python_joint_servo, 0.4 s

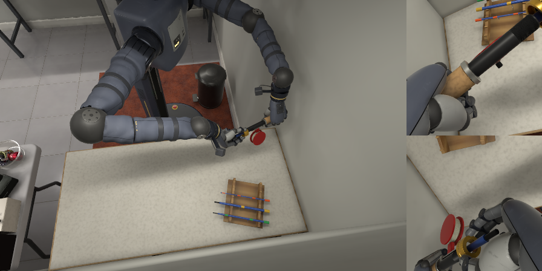R joints -28 106 9 123 -85 24 -17, 506 -276 265, 66 72 -19, -2 -24 -97, 24, tips 15 25 124, 23 64 125, 6 65 125, -10 43 56, -22 42 51. L joints 83 -6 -85 52 85 -66 13, 577 -152 198, -28 8 -96, -64 72 25, 0, tips 14 -60 112, 21 -41 67, 4 -39 65, -10 -35 63, -20 -30 57. Torso joints 750. Base. Camera 495 -699 1032, -15 42 -90, 93 36 2
right.servo_j([-0.485, 1.846, 0.164, 2.149, -1.476, 0.419, -0.300])
right.gripper.move(0.024)
right.move_thumb(0.015, 0.025, 0.124)
right.move_index(0.023, 0.064, 0.125)
right.move_middle(0.006, 0.065, 0.125)
right.move_ring(-0.010, 0.043, 0.056)
right.move_little(-0.022, 0.042, 0.051)
left.servo_j([1.440, -0.106, -1.485, 0.907, 1.477, -1.157, 0.218])
left.gripper.move(0.000)
left.move_thumb(0.014, -0.060, 0.112)
left.move_index(0.021, -0.041, 0.067)
left.move_middle(0.004, -0.039, 0.065)
left.move_ring(-0.010, -0.035, 0.063)
left.move_little(-0.020, -0.030, 0.057)
torso.move(0.750)
base.move(0.000, 0.000, 0.000)

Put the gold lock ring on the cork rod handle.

right.servo_j([-0.533, 1.901, 0.192, 2.149, -1.507, 0.373, -0.226])
right.gripper.move(0.009)
right.move_thumb(0.016, 0.047, 0.118)
right.move_index(0.022, 0.055, 0.122)
right.move_middle(0.006, 0.054, 0.120)
right.move_little(-0.021, 0.041, 0.051)
left.servo_j([1.440, -0.104, -1.484, 0.910, 1.477, -1.155, 0.219])
left.move_thumb(0.016, -0.074, 0.102)
left.move_index(0.021, -0.044, 0.064)
left.move_middle(0.004, -0.041, 0.059)
left.move_ring(-0.011, -0.038, 0.059)
left.move_little(-0.018, -0.030, 0.054)
